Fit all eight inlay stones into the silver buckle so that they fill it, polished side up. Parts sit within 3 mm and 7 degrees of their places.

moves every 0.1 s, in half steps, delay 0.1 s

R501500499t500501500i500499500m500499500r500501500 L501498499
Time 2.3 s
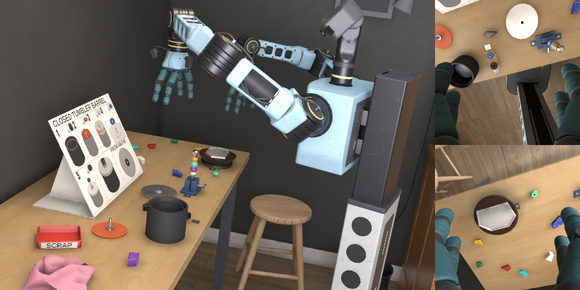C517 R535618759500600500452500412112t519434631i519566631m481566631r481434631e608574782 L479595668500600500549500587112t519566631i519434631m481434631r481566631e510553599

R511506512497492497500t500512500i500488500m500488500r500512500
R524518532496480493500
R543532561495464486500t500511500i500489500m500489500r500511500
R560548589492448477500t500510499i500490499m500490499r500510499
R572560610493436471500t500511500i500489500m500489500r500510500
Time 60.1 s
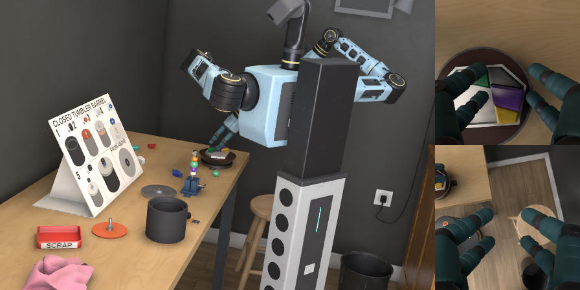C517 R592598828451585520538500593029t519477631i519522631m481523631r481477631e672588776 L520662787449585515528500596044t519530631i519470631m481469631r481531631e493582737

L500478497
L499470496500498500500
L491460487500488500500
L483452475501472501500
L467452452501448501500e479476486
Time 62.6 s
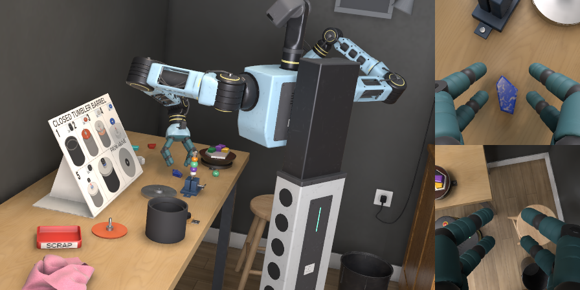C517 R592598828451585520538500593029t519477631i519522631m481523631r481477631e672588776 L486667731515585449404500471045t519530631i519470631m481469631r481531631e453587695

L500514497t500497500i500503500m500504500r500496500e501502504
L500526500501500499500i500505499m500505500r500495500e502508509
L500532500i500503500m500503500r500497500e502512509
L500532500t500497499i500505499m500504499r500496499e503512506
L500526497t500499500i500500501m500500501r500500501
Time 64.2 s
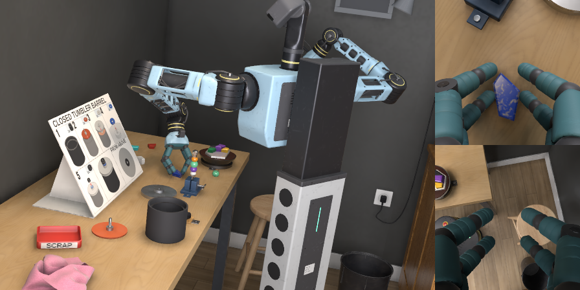C517 R592598828451585520538500593029t519477631i519522631m481523631r481477631e672588776 L486675731515585449404500471021t519518631i519481631m481478632r481522632e454590697

Lt500496499i500506498m500506498r500492498
Lt500496499i500507498m500507498r500491497
Lt500496499i500507498m500507498r500490497
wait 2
L500496497t500503501i500495502m500504500r500495500
L501488499500502500500r500494500
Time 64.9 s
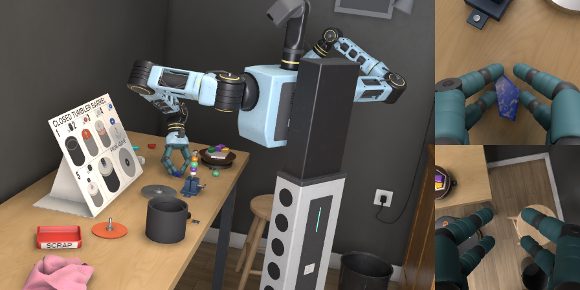C517 R592598828451585520538500593029t519477631i519522631m481523631r481477631e672588776 L486675731515585449404500471009t519514630i519489629m481480631r481521631e454590697

L501470499500518500500m500505500r500493500
L501454501500538500500m500507499r500492499
L503440506501564499500m500508499
L505434512500586500500m500509498r500491498
L512434519500602500500m500510498
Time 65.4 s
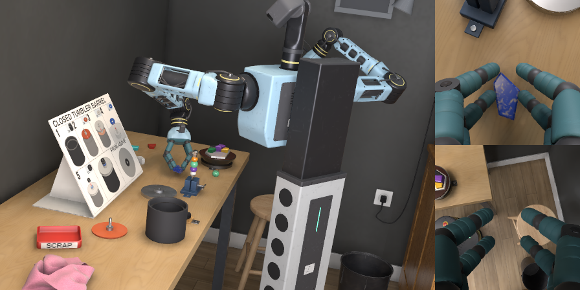C517 R592598828451585520538500593029t519477631i519522631m481523631r481477631e672588776 L486668732504585448400500493017t519517631i519484631m481479632r481520633e455585700

L519434529499612501500m500510497r500490497
L525440539499618501500m500511497e539452560
L531448545499620501500r500489496
L538456552499620501500m500512496r500488496
L542464557500618500500m500513496r500488495
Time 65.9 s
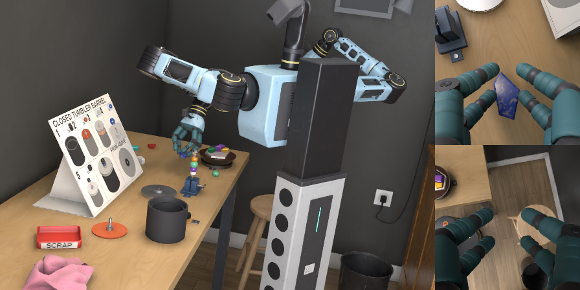C517 R592598828451585520538500593029t519477631i519522631m481523631r481477631e672588776 L489657738469585457419500558017t519517631i519484631m481479633r481520633e461578708

L546472561500618500500m500514495r500487495
L548478564500620500500
L551484564500620500500m500515495r500486495
L553488566500620500500m500515495r500485495
L554494564501620499500m500515494e518474508
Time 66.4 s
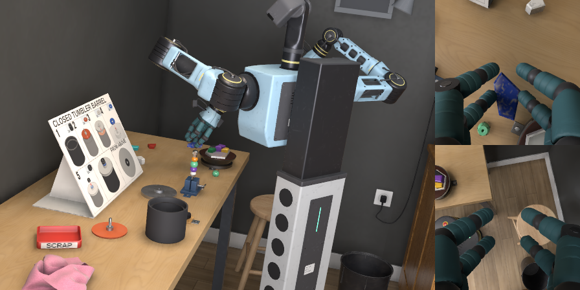C517 R592598828451585520538500593029t519477631i519522631m481523631r481477631e672588776 L497651752448585493487501599017t519517631i519484631m481480632r481520632e468572717

L555498566501620499500m500516494r500484494e511476500
L557506565501620499500m500517493r500483494e504482496
L557512562501618499500e496490490
L552520553501610499500m500517493r500482493e491494487
L544524544501596499500m500518493r500481493e482502484
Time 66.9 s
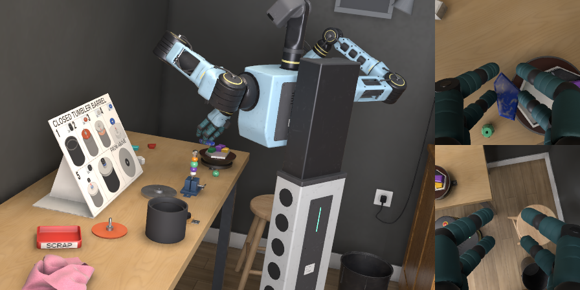C517 R592598828451585520538500593029t519477631i519522631m481523631r481477631e672588776 L509652767461585536569501572017t519517631i519483631m481480632r481520632e471568717

L530528530501574499500e486510488
L519530518501550499500m500519493r500480493e489512494
L510522507503528497500m500520492r500480492e490512495
Lr500479492
Lm500521492
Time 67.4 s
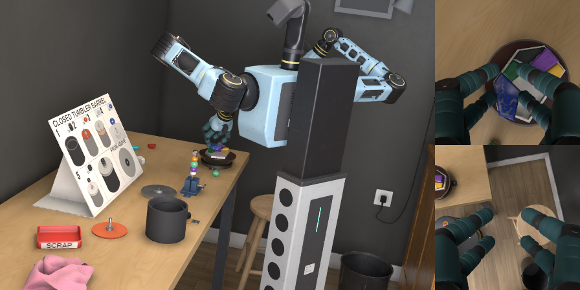C517 R592598828451585520538500593029t519477631i519522631m481523631r481477631e672588776 L515657773479585549593501537017t519517631i519483631m481480632r481520632e469569716

Lr500478491
Lm500522491
L499500499500500500500r500477491
Lm500523491r500476490
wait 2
L499500496m500524490r500475489
L497504494m500525490
L497510494r500474489
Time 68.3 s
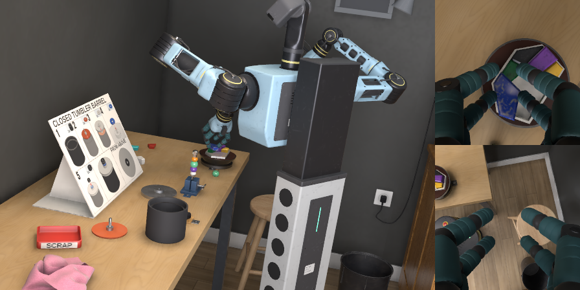C517 R592598828451585520538500593029t519477631i519522631m481523631r481477631e672588776 L515658773481585549593500536017t519517631i519483631m481480632r481520632e469570716

L497516494m500526489
L499520496r500473488
L500520497m500527489
L500518497r500472488
L500514497m500528488
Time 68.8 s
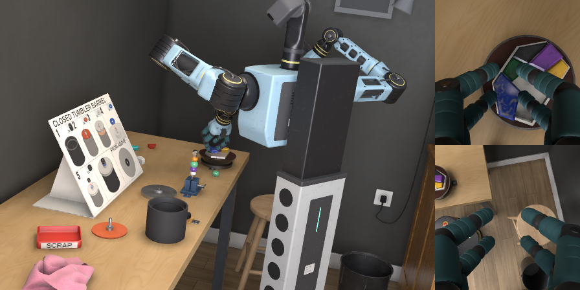C517 R592598828451585520538500593029t519477631i519522631m481523631r481477631e672588776 L515661773481585549593500536017t519517631i519483631m481480632r481520632e468572717

L500510497r500471487
L500508497
Lm500529487r500471487
Lr500470486
Lm500530486
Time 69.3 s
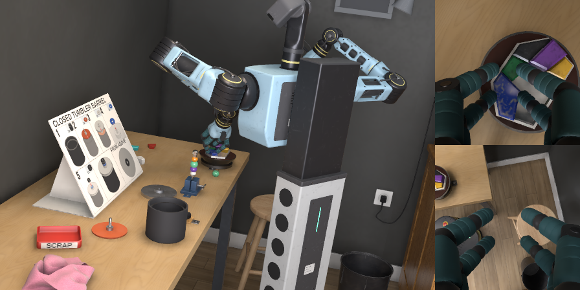C517 R592598828451585520538500593029t519477631i519522631m481523631r481477631e672588776 L515663773481585549593500536017t519517631i519483631m481480632r481519632e469573718

Lr500469486
Lm500531485r500469485
hold
Lt500506500i500494500m500526487r500474487
Lt500511500i500489500m500521489r500479489
Li500490500m500519489r500481489
Lt500506500m500518490r500482490
Lm500517491r500483491
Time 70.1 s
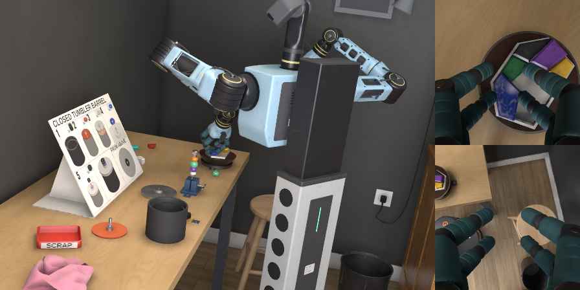C517 R592598828451585520538500593029t519477631i519522631m481523631r481477631e672588776 L515663773481585549593500536034t519525631i519476631m481480631r481520631e469574718

Lm500516492r500484492
Lm500514493r500486493
Lm500513494r500487494
Lm500512495r500488495
Lm500511496r500489496
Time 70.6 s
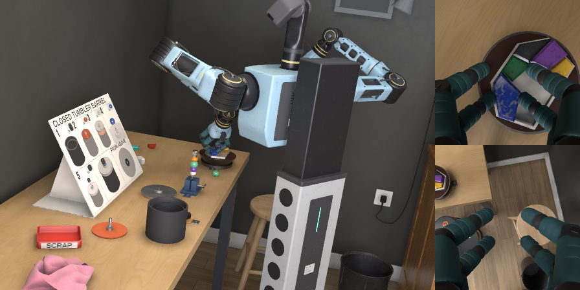C517 R592598828451585520538500593029t519477631i519522631m481523631r481477631e672588776 L515663773481585549593500536038t519527631i519473631m481480629r481520629e469574718

Lm500510497r500490497
Lm500508498r500492498
Lm500507499r500493499
Lm500506499r500494499
Lm500505500r500495500
Lm500504500r500496500
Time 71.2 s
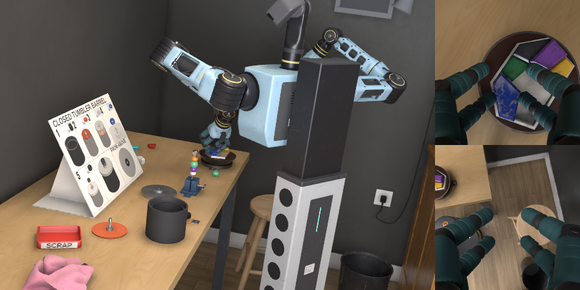C517 R592598828451585520538500593029t519477631i519522631m481523631r481477631e672588776 L515663773481585549593500536038t519527631i519473631m481479629r481521629e469574718

Lm500503500r500497500
Lm500501500r500498500
Lm500501500r500499500
Lm500499500r500501500
Lm500498500r500501500
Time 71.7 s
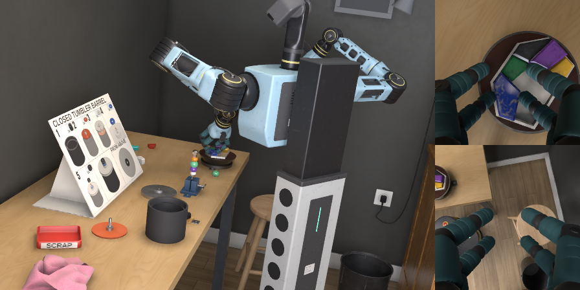C517 R592598828451585520538500593029t519477631i519522631m481523631r481477631e672588776 L515663773481585549593500536038t519527631i519473631m481479630r481522630e469574718

Lm500497500r500502500
Lm500496500r500504500
Lm500496501
Lr500504501
hold
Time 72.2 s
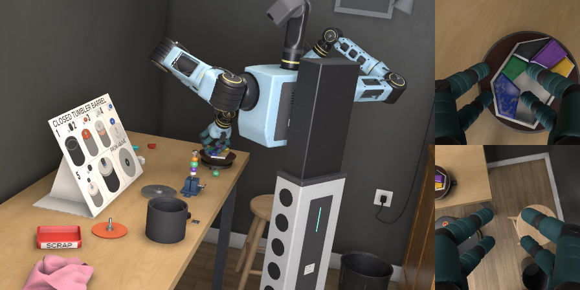C517 R592598828451585520538500593029t519477631i519522631m481523631r481477631e672588776 L515663773481585549593500536038t519527631i519473631m481474631r481527631e469573718

Lm500499500
L499498499
L499492499
L499484499
L500474497
L497466500500502500500
L483458508
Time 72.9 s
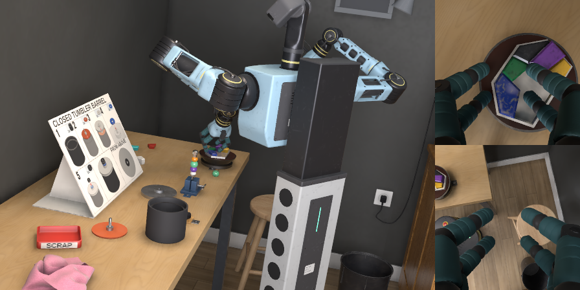C517 R592598828451585520538500593029t519477631i519522631m481523631r481477631e672588776 L515661773481585549593500536038t519527631i519473631m481473631r481527631e468572717

L461456520500504500500
L428464540500508500500e474472451
L397474560500512500500e470480446
L372488574500516500500e471492451
L358498582501516499500e472508458
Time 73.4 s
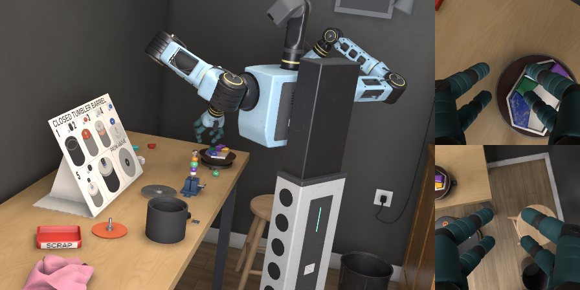C517 R592598828451585520538500593029t519477631i519522631m481523631r481477631e672588776 L506654778482585549594500533038t519527631i519473631m481473631r481527632e465567710

L351508586501516499500e470534468
L346516587503516500500e475546482
L346526587503518500500
L349534584503518500500
L365542575504516502500
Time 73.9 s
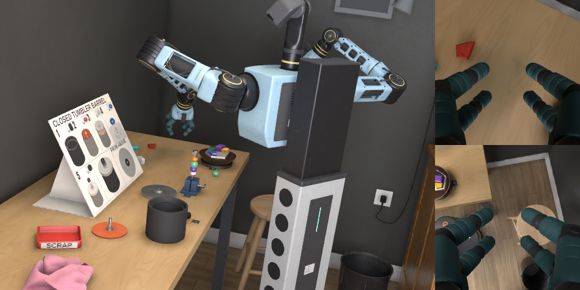C517 R592598828451585520538500593029t519477631i519522631m481523631r481477631e672588776 L474657797490586551598499520038t519527631i519473631m481473631r481527632e459575705

L386546562504512502500
L418548543503510503500
L448546526
L474534513
hold
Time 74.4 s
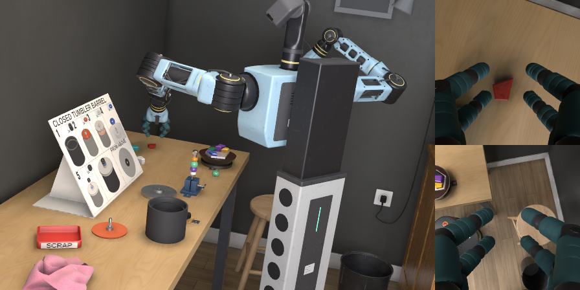C517 R592598828451585520538500593029t519477631i519522631m481523631r481477631e672588776 L456665808494585552599500513038t519527631i519473631m481473631r481527632e460586709

hold
hold
hold
hold
L500512497501500499500t500499500r500499500
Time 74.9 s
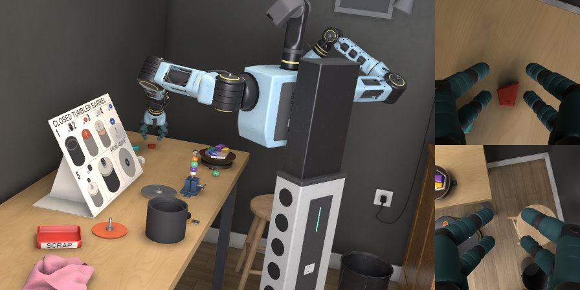C517 R592598828451585520538500593029t519477631i519522631m481523631r481477631e672588776 L455668809493585552599500512038t519527631i519473631m481473631r481527632e461588710

L500524497
L499532496
L500530497
L499526499
L500522497
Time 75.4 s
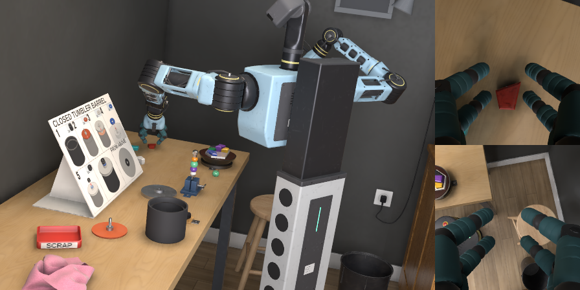C517 R592598828451585520538500593029t519477631i519522631m481523631r481477631e672588776 L455672809494585553599500512037t519526631i519473631m481473631r481527632e461591711

L500516497
L500510497
hold
hold
hold
Lt500495500i500511500m500511500r500494500
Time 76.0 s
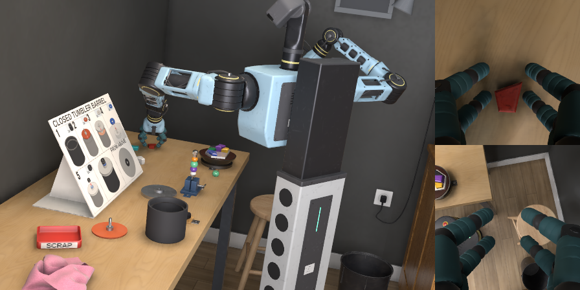C517 R592598828451585520538500593029t519477631i519522631m481523631r481477631e672588776 L455675809494585553599500512037t519526631i519473631m481473631r481526631e462593711

L497500497
Lt500495500i500506500m500507500
Lt500495500i500505500m500505500r500494500
Lt500495500m500500499r500499500
Lt500498500i500504499m500505499r500495499
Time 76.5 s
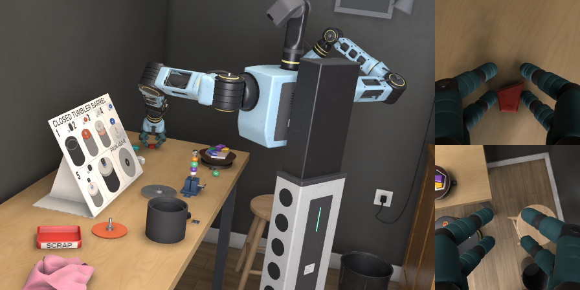C517 R592598828451585520538500593029t519477631i519522631m481523631r481477631e672588776 L454675808494585553599500512022t519520631i519482631m481480632r481523632e462593711

Lt500498498i500506497m500508497r500491497
Lt500499499i500506498
Lt500497499i500506498m500509498r500489497
Lm500509498
hold
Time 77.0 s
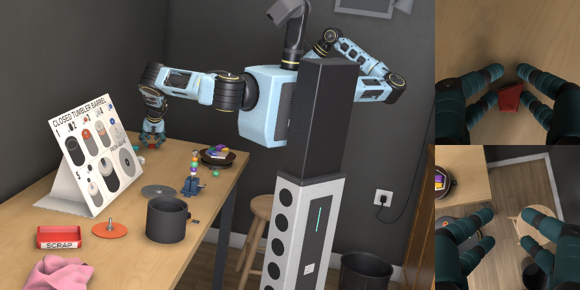C517 R592598828451585520538500593029t519477631i519522631m481523631r481477631e672588776 L454675808494585553599500512011t519516630i519489629m481481631r481522631e462593711

Lt500499500
L500494497
L500486497
L503466494500494500500
L509448492500486500500
L522430485500476500500e495444491
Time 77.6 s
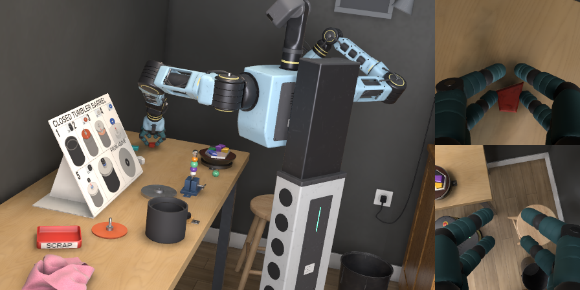C517 R592598828451585520538500593029t519477631i519522631m481523631r481477631e672588776 L454672808493585553599500514008t519515630i519490629m481481632r481522631e461591711

L535422476500466500500e495436486
L557420464500458500500e499430487
L577426454500450500500e506430492
L599436439500442500500
L616446431500436500500
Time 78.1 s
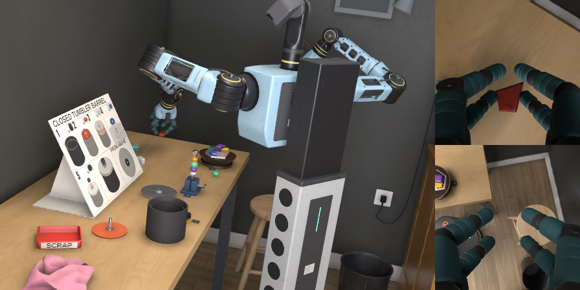C517 R592598828451585520538500593029t519477631i519522631m481523631r481477631e672588776 L464658803480585549592500538008t519515630i519491629m481481632r481522631e460579708

L629458422499432501500
L638468416499430501500
L642478412499428501500
L644486411499428501500e571484574
L645498410499428501500
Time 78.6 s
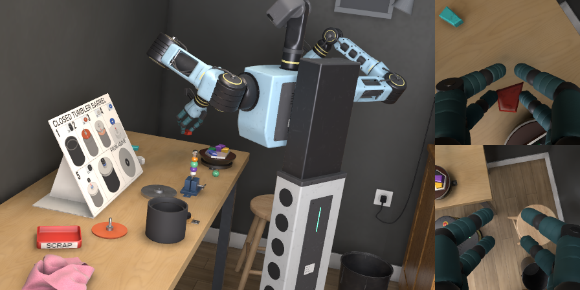C517 R592598828451585520538500593029t519477631i519522631m481523631r481477631e672588776 L489651787460585535565500576008t519515630i519491629m481481632r481522631e467570714

L644506411499428501500
L634516418499434501500
L615524430499442501500
L584532447499458501500
L555534463499472499500
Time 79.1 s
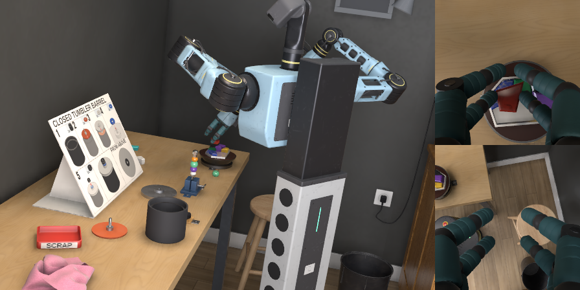C517 R592598828451585520538500593029t519477631i519522631m481523631r481477631e672588776 L515653772449584515527500596008t519515630i519491629m481481632r481522631e482572729

L531526477499484499500
hold
hold
L502502496
hold
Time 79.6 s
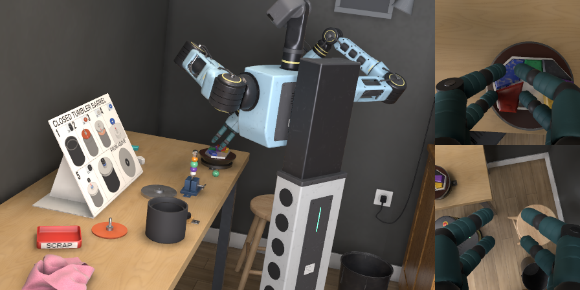C517 R592598828451585520538500593029t519477631i519522631m481523631r481477631e672588776 L520657768448585509517500599008t519515630i519491629m481481632r481522631e488576733

hold
L499502496500498500500
L499508496500496500500
L499516496
L499522496
L500524497
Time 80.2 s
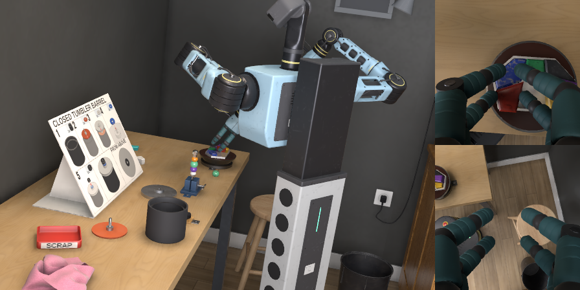C517 R592598828451585520538500593029t519477631i519522631m481523631r481477631e672588776 L520659768447585508515500599008t519515630i519491629m481481632r481522631e488577733

L500524497
L500518497
L499512499
hold
hold
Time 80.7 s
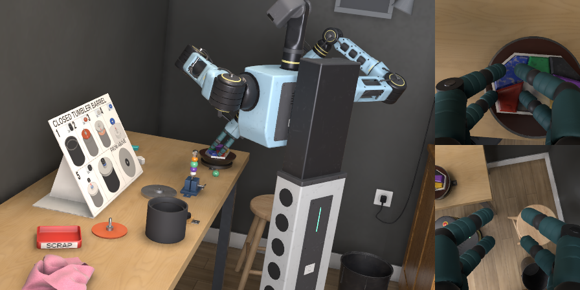C517 R592598828451585520538500593029t519477631i519522631m481523631r481477631e672588776 L520663768447585508515500599008t519515630i519491629m481481632r481522631e489579734

L500500497
L500500497
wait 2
Lt500501500i500499501m500508498r500492498
Lt500505501i500492502m500502499r500497499
Lt500510501i500485502m500495499r500503499
Lt500511501i500484502m500493499r500505500
Li500488501m500492500r500505500
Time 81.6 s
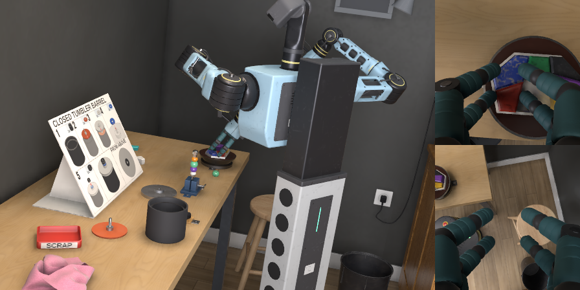C517 R592598828451585520538500593029t519477631i519522631m481523631r481477631e672588776 L520663768447585508515500599023t519521631i519482631m481479631r481523631e489579734

Lm500495500
Lm500498500
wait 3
L500492497
L500484497
L500474497
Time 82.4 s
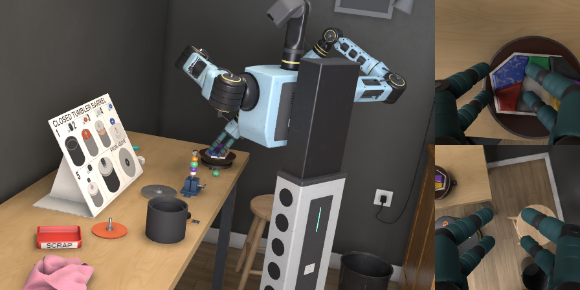C517 R592598828451585520538500593029t519477631i519522631m481523631r481477631e672588776 L520663768448585508515500599037t519527631i519473631m481473631r481527631e489579734

L496468498
L480462502501498501500
L461458508501496501500
L427464518501492499500
L397472527500488500500
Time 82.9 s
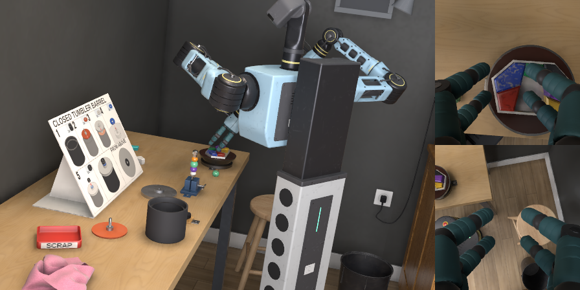C517 R592598828451585520538500593029t519477631i519522631m481523631r481477631e672588776 L518657769447585508515500599037t519527631i519473631m481473631r481527631e486576732

L370484533500484500500
L356492538500484500500
L348500539501484501500
L347504541501484501500
L346508539501484501500
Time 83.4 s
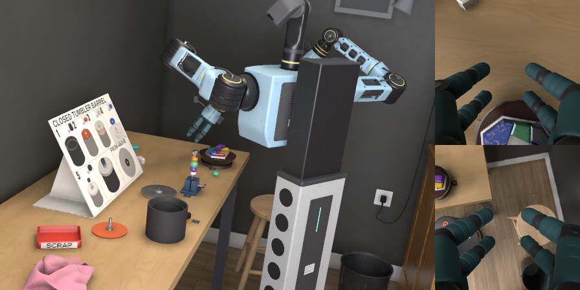C517 R592598828451585520538500593029t519477631i519522631m481523631r481477631e672588776 L494654775448585503505500600037t519527631i519473631m481473631r481527631e475574724

L346512539501484501500
L346518539501484501500
L346522539501484501500
L347526541501484501500
L351532539501484501500
